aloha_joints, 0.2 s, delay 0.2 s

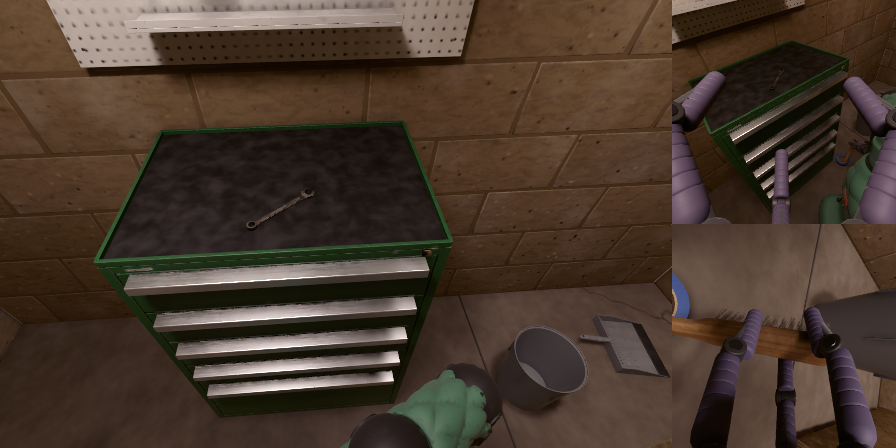R joints 104 88 46 26 -33 -56 94, -22 -623 193, 23 -77 -59, 19 -56 81, 42. L joints 5 -28 12 114 67 81 101, 320 80 1220, 18 -98 -7, -92 -19 34, 102. Torso joints 11. Camera 23 -63 1483, 45 -53 -72, -76 -65 0
[0.091, -0.485, 0.215, 1.984, 1.172, 1.419, 1.758, 1.00, 1.815, 1.538, 0.794, 0.456, -0.577, -0.974, 1.644, 0.41, 0.011]

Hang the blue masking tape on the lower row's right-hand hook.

[0.091, -0.485, 0.215, 1.984, 1.171, 1.419, 1.759, 1.00, 1.880, 1.495, 0.893, 0.520, -0.648, -1.059, 1.563, 0.32, 0.011]
